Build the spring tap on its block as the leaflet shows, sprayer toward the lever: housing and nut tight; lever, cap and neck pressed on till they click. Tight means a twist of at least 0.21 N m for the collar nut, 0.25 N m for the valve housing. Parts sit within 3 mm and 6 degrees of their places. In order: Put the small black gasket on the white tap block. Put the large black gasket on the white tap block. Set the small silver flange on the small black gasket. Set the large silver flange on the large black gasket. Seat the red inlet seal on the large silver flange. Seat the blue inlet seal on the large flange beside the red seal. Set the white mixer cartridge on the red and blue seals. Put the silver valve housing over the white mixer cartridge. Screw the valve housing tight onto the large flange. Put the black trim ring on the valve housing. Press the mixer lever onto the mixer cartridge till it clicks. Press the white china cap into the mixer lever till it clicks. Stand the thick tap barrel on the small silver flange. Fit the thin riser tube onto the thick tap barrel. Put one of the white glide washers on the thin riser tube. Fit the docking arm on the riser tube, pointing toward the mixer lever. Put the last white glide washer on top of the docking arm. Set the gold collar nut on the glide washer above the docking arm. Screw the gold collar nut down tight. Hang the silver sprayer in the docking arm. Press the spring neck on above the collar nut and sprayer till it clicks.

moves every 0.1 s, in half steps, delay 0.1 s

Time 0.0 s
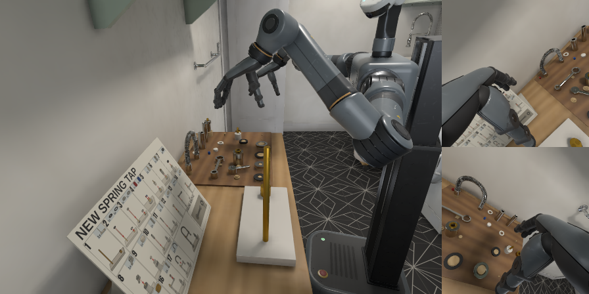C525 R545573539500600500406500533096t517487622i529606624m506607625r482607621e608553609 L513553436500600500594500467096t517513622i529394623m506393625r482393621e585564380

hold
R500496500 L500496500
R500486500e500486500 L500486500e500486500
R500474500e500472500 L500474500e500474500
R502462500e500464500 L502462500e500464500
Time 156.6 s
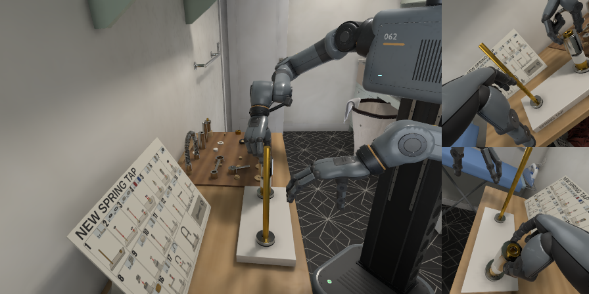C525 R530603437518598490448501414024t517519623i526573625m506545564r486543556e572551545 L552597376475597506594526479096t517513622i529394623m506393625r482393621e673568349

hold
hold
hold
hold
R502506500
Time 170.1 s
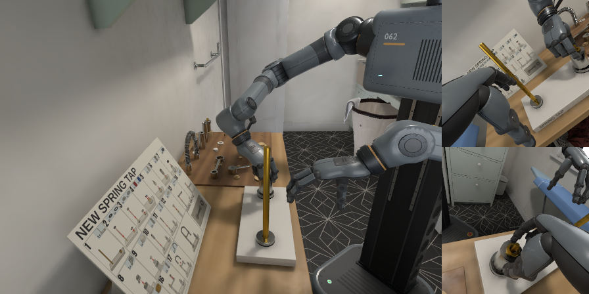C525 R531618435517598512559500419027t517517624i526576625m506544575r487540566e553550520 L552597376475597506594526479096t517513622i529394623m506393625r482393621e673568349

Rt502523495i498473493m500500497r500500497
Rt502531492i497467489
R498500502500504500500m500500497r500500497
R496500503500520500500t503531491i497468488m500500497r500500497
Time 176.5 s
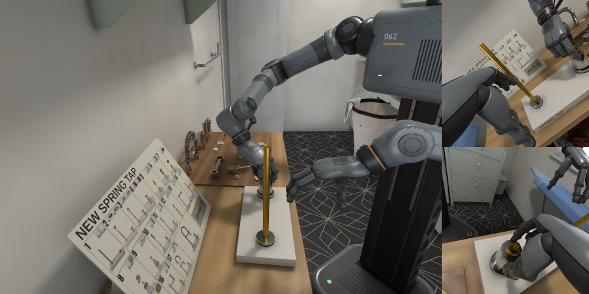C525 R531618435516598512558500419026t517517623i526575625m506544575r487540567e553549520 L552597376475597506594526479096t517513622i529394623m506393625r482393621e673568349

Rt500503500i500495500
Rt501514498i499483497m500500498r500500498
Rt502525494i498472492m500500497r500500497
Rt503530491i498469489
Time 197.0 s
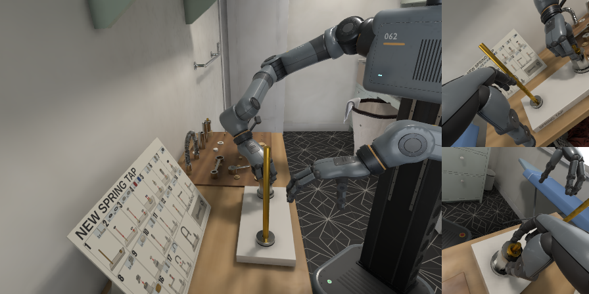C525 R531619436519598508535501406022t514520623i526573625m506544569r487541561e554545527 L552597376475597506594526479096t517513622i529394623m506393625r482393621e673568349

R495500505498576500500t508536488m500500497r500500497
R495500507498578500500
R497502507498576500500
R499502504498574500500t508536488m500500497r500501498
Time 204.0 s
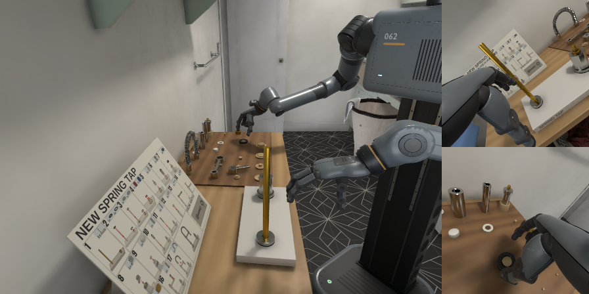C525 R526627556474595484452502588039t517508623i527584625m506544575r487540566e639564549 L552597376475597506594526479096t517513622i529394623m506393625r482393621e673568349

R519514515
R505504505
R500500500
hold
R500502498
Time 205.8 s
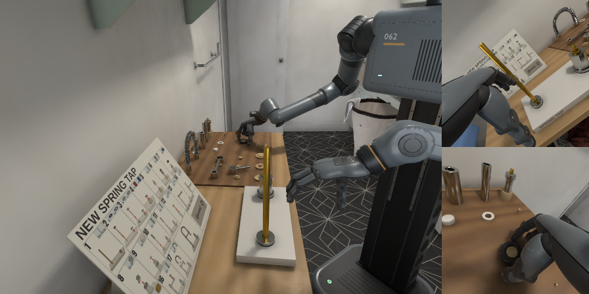C525 R524638554474595483453502588034t517512623i526579625m506544575r487540566e636569546 L552597376475597506594526479096t517513622i529394623m506393625r482393621e673568349

R500500500t500503500i500495500
Rt500503500i500495500
Rt500503500i500495500
Rt500504500i500495500
Rt500504500i500498500
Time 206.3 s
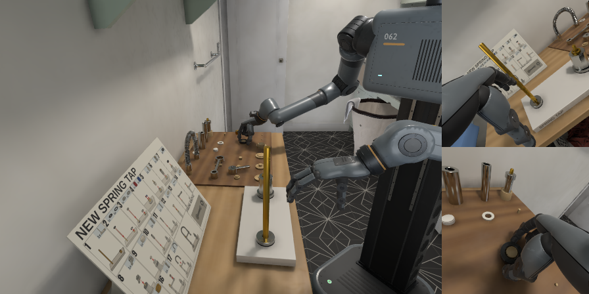C525 R524638554474595483453503588028t517515623i526574625m506544575r487540566e636569546 L552597376475597506594526479096t517513622i529394623m506393625r482393621e673568349

Rt500504500i500500499
Rt500502500i500496499
Rt500506499i499491498m500500498r500500499
Rt501511498i499486497m500500497r500500497
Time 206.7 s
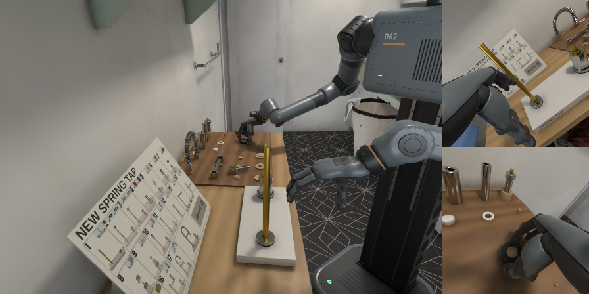C525 R524638554474595483453502588025t517517623i526573625m506544575r487540566e636569546 L552597376475597506594526479096t517513622i529394623m506393625r482393621e673568349

Rt501512498i499486497
Rt502512498i499486497m500500497r500500497
Rm500500497r500500497
Rm500500497
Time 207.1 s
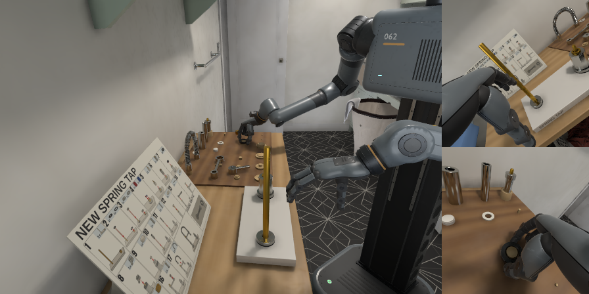C525 R524638554474595483453503588024t516518623i526572625m506544571r487540562e636569546 L552597376475597506594526479096t517513622i529394623m506393625r482393621e673568349

Rm500500497r500500497
hold
Rm500500497r500500497
hold
Rm500500497r500501498
hold
R500496498
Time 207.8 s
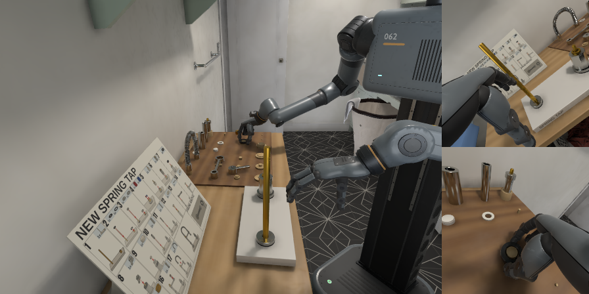C525 R524638554474595483453503588024t516518623i526572625m506544566r487541558e636569546 L552597376475597506594526479096t517513622i529394623m506393625r482393621e673568349

R501480494500498500500m500501498r500501499
R499464484500492500500
R494456456500482500500
R488454435500472500500
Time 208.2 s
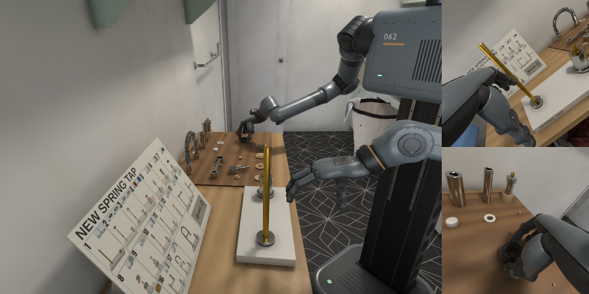C525 R523633551475595482449503586024t516518623i526572625m506545563r487542557e637567547 L552597376475597506594526479096t517513622i529394623m506393625r482393621e673568349

R485454423500464500500e491474528
R486454419500462500500e485472529
R487454421500464498500e481474528
R486452419500464500500e472476526
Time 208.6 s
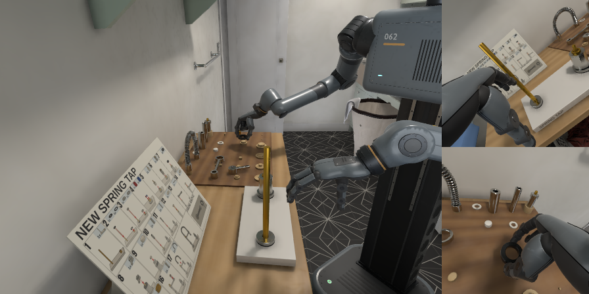C525 R521622534480595477428502570024t516518623i526572625m506545563r487542557e634562553 L552597376475597506594526479096t517513622i529394623m506393625r482393621e673568349

R486452417500464500500e468476526
R486452419500464500500e462476524
R485454421500464500500e457476522
R487456421498464500500
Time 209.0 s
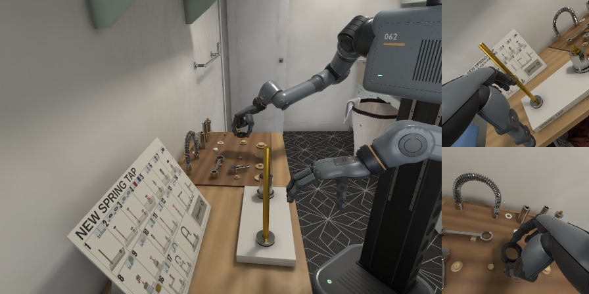C525 R518611516487595473412502548024t516518623i526572625m506545563r487542557e625556559 L552597376475597506594526479096t517513622i529394623m506393625r482393621e673568349

R490460418498464500500
R494464418500464500500
R501474418500464498500
R506484417498464498500
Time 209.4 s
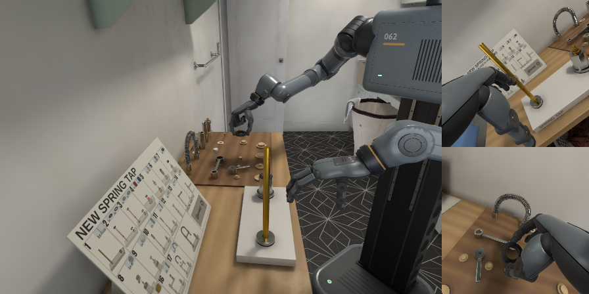C525 R516603498495595470402502522024t516518623i526572625m506545563r487542557e615553561 L552597376475597505594526479096t517513622i529394623m506393625r482393621e673568349

R513494418498464500500e456488502
R517500417500464500500t504512499r500501500e453490499
R521504417500466500500e452496493
R521506417500466500500
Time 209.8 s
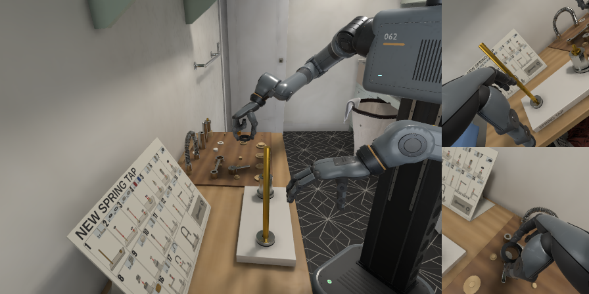C525 R519602479504595470400502494025t517517623i526571625m506545563r486542557e604551561 L552597376475597505594526479096t517513622i529394623m506393625r482393621e673568349

R521506417500464500500
R520504415498464500500t501513498
R521506417498464498500
R521506417500466498500
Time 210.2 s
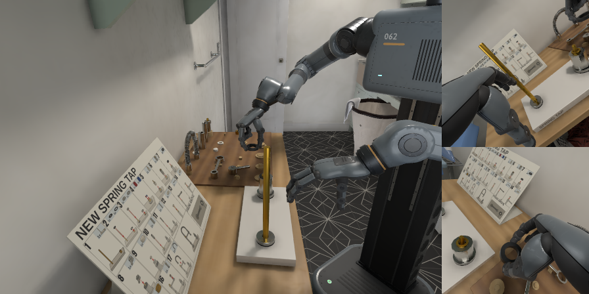C525 R524603460512595472406502467025t517517624i526571625m506545563r486543557e592552556 L552597376475597505594526479096t517513622i529394623m506393625r482393621e673568349

R521506417500466500500
R519506419500466500500
R517514430498470500500
R513524449498478498500
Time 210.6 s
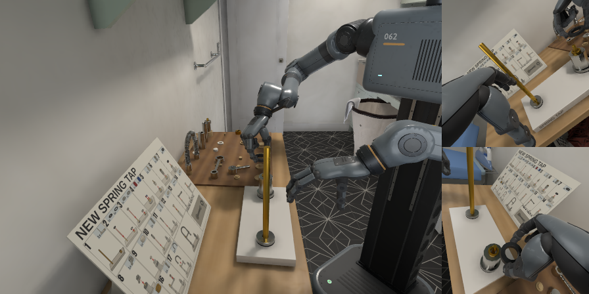C525 R529605442519595477418502443025t517517624i526571625m506545563r486543557e580555548 L552597376475597505594526479096t517513622i529394623m506393625r482393621e673568349

R507534472
R502536491
R502524500
R500508502
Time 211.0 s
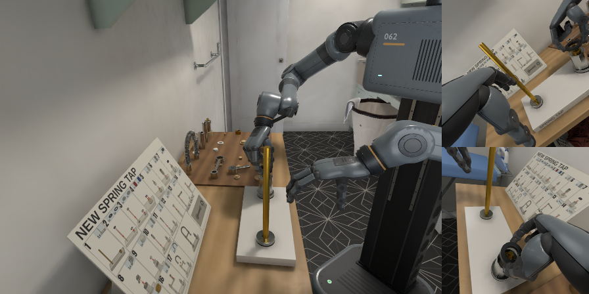C525 R531612437521595478422503438025t517517624i526571625m506545563r486543557e579559545 L552597376475597506594526479096t517513622i529394623m506393625r482393621e673568349

hold
hold
R502506498
R504512497
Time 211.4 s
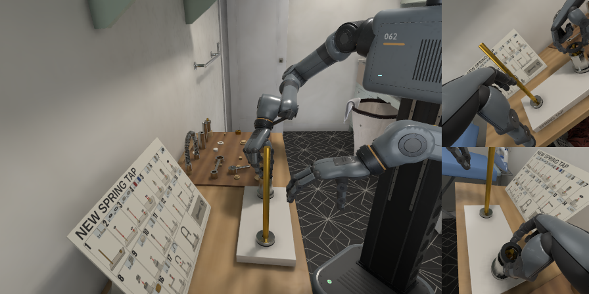C525 R531613437521595477422503438025t517517624i526571625m506545563r486543557e580559545 L552597376475597506594526479096t517513622i529394623m506393625r482393621e673568349

R502514500
R500514502t502510499i499490498
R500508500t501503500i500497500
Rt500499500i500501500
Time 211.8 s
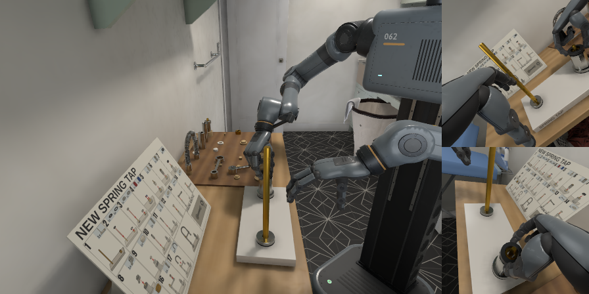C525 R531616437521595477422503438025t517517624i526571625m506545563r486543557e580560544 L552597376475597506594526479096t517513622i529394623m506393625r482393621e673568349

Rt500499500i500501500
R500500500t500498500i500502500
Rt500498500i500502500
Rt500494500i501507500m500500502r500499501
Rt500493500i501509500m500499506r500499505
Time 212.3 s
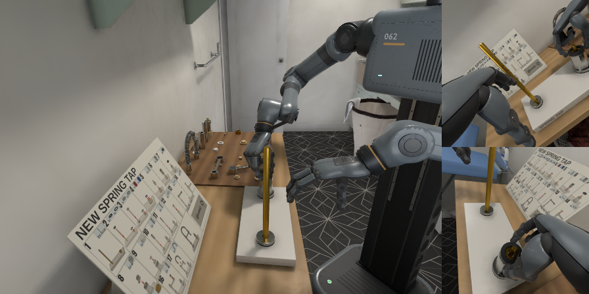C525 R531616437521595477422503438030t517514624i526575625m506545564r486543557e580560544 L552597376475597506594526479096t517513622i529394623m506393625r482393621e673568349

Rt500495500i501508500m500498507
Rm500499507r500499505
Rm500500506r500499505
Rr500499505
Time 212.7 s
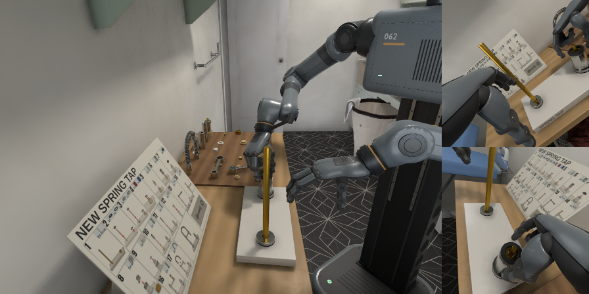C525 R531616437521595477422503438038t516509624i527583625m506543572r487541563e580560544 L552597376475597506594526479096t517513622i529394623m506393625r482393621e673568349

hold
Rm500500501
Rm500500501
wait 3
R493484507
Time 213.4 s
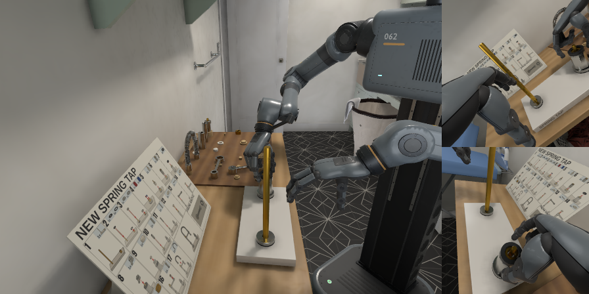C525 R531616437521595477422503438039t516509624i527583625m506544575r487541566e580560544 L552597376475597506594526479096t517513622i529394623m506393625r482393621e673568349

R483472519500498502500t501502500i500497500
R471482540502490502500t500504500i499495500
R460498559502480502500
R452514570503474504500t500503500
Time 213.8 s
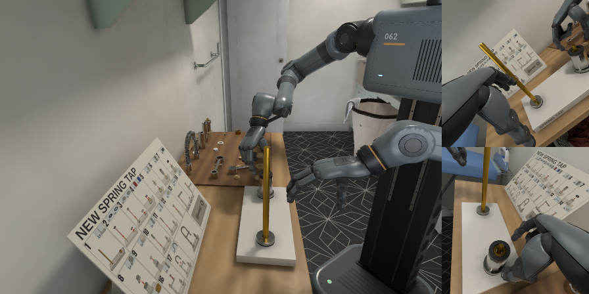C525 R525613445522596480427502432034t517511624i526579625m506544575r487541566e577551549 L552597376475597506594526479096t517513622i529394623m506393625r482393621e673568349

R449524575503472504500t500503500
R450530577503472504500t500501500i500497500
R450530577503472506500t500505500i499493499m500500498r500500498
R452530577503472506500t500500499i500499500m500501500r500499500
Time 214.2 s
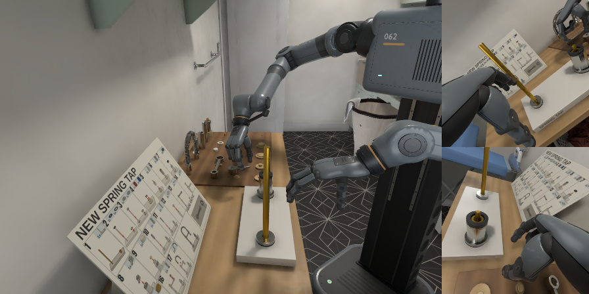C525 R514619463522597487443502418030t517514624i526576625m506544575r487541566e572539551 L552597376475597506594526479096t517513622i529394623m506393625r482393621e673568349

R454530576503472504500t500501500i500502500m500500501r500500501
R455530574503472504500t500499500m500500501r500500501
R458528567501474504500
R466522555501478504500
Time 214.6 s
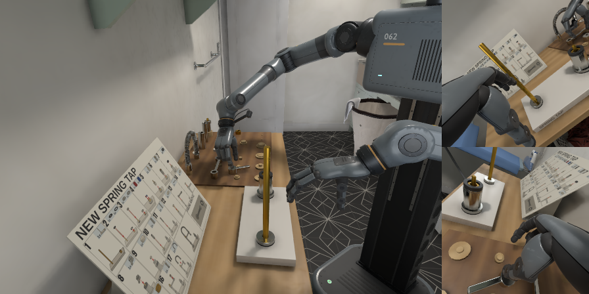C525 R504626479521597492461501408030t517514624i526578625m506544575r487540567e570543548 L552597376475597506594526479096t517513622i529394623m506393625r482393621e673568349

R475518541503484504500
R486508521
hold
hold
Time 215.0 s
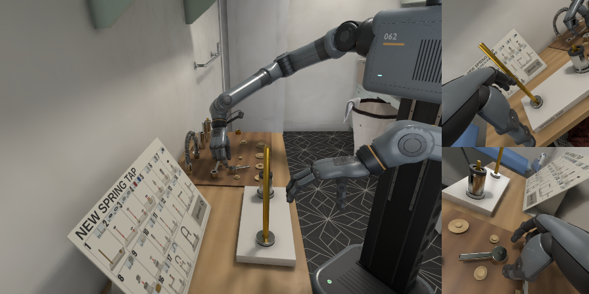C525 R500628485520598494468501405030t517514624i526578625m506544575r487540567e569545546 L552597376475597506594526479096t517513622i529394623m506393625r482393621e673568349

R502500500500498500500
hold
hold
R508520498
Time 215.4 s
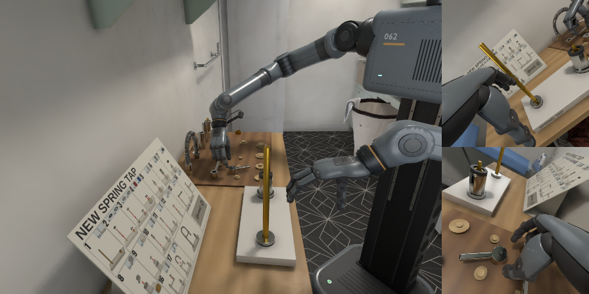C525 R500628485520598494469501405030t517514624i526578625m506544575r487540567e569545546 L552597376475597506594526479096t517513622i529394623m506393625r482393621e673568349

R517540495
R519542494
R515534495
R509522496
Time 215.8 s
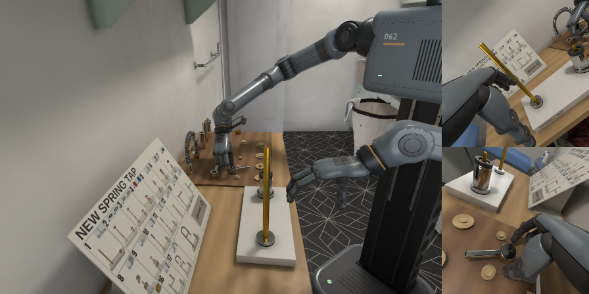C525 R504636483520598494469501405030t517514624i526578625m506544575r487540567e571550544 L552597376475597506594526479096t517513622i529394623m506393625r482393621e673568349

hold
hold
Rt500504500i500497500
Rt500506500i499495500
hold
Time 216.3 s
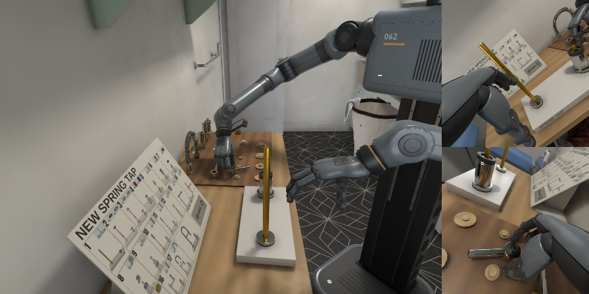C525 R504637483520598494469501405027t517517624i526575625m506544575r487540567e571550544 L552597376475597506594526479096t517513622i529394623m506393625r482393621e673568349

Rt500505500i499495500
Rt500504500i499495500
Rt500504500i499495500
Rt500504500i499495500
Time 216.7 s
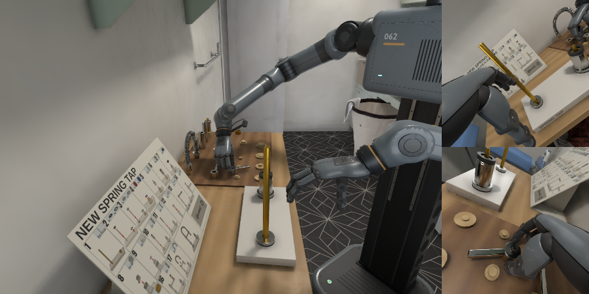C525 R504637483520598494469501405019t517522624i526569625m506544575r487540567e571550544 L552597376475597506594526479096t517513622i529394623m506393625r482393621e673568349

Rt500501500i500498500
Rt501513497i499487496m500500499r500500499
Rt503526492i498475490m500500497r500500497
Rt504536486i497466484
Rm500500497r500500497
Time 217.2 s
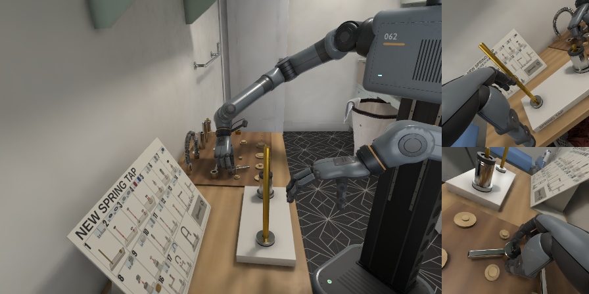C525 R504637483520598494469501405015t515525623i525567624m506544573r487540565e571550544 L552597376475597506594526479096t517513622i529394623m506393625r482393621e673568349

Rt507535486i497466484m500500497r500500497
Rm500500497
Rm500500497r500500497
hold
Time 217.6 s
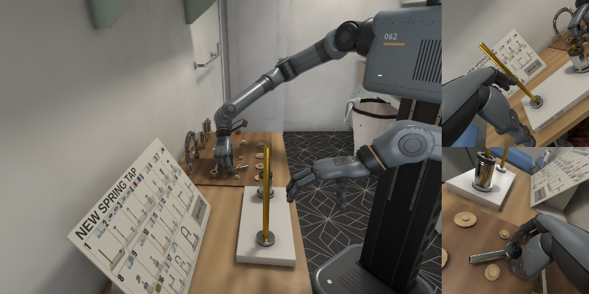C525 R504637483520598494469501405013t512526623i525567624m506544569r487540561e571550544 L552597376475597506594526479096t517513622i529394623m506393625r482393621e673568349

Rt510534486i497465483m500500497r500500497
hold
hold
R502480500t511534486m500500497r500501498
R505458495500502500500
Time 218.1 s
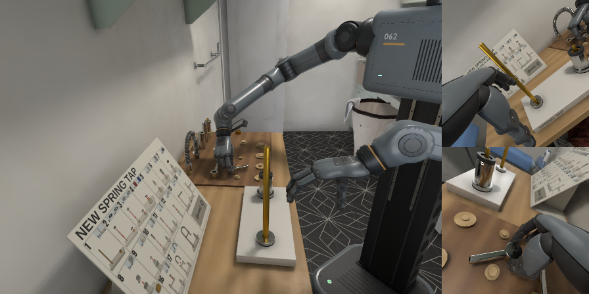C525 R504637483520598494469501405013t512526623i525567624m506544566r487540558e571549545 L552597376475597506594526479096t517513622i529394623m506393625r482393621e673568349

R515446475500508500500
R531440447500514500500m500501499r500502499
R540436433500518500500
R545434426500518500500e498442521
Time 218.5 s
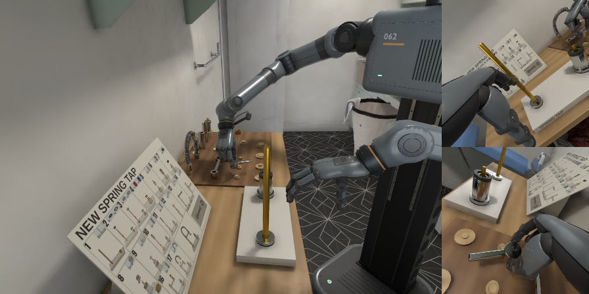C525 R509625476519598493461501408014t514526623i525567624m506544564r486542556e572540551 L552597376475597506594526479096t517513622i529394623m506393625r482393621e673568349

R546436422500520500500e496454513
R546436422498520498500e500472508
R548436422498520498500e501490504
R548442422498520500500
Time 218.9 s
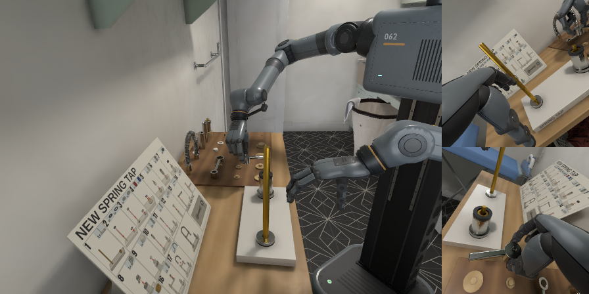C525 R518610459518598490448501415014t514526623i525567624m506545563r486543556e572533553 L552597376475597506594526479096t517513622i529394623m506393625r482393621e673568349

R547460418498520500500t510535486
R545480418500520500500
R534500434500514500500
R522516457500508500500
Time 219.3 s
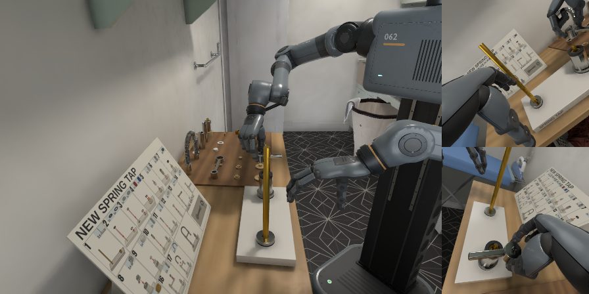C525 R529603441516598488436501423014t516526623i525567624m506545563r486543556e571545548 L552597376475597505594526479096t517513622i529394623m506393625r482393621e673568349

R511516482
R503506495498502500500
hold
hold
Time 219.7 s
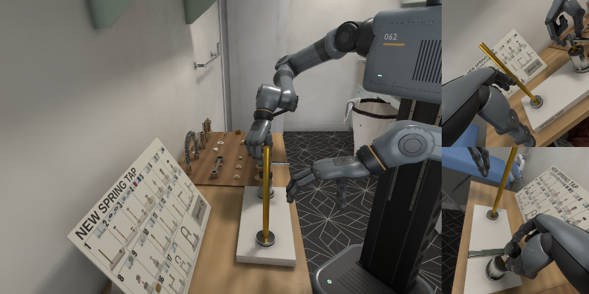C525 R530605437516598487434501425014t516525623i525567624m506545563r486543556e572549546 L552597376475597506594526479096t517513622i529394623m506393625r482393621e673568349

R500502502501498496500
R500504502503496493500
R498510502
R500518502
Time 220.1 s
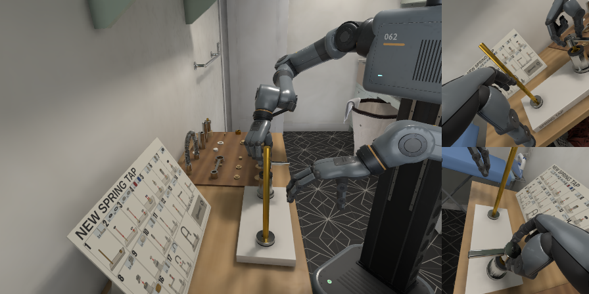C525 R531606437518598488435503424014t516525623i525567624m506545563r486543556e571548546 L552597376475597506594526479096t517513622i529394623m506393625r482393621e673568349

R502518502
R500518500
R500516500
R500514500
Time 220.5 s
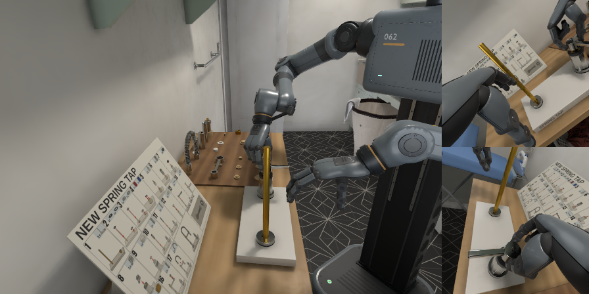C525 R531610437519598489435503424014t516525623i525567624m506545563r486543556e572550545 L552597376475597506594526479096t517513622i529394623m506393625r482393621e673568349

R500514500
R500516502
R500520502
R500524502502500498500
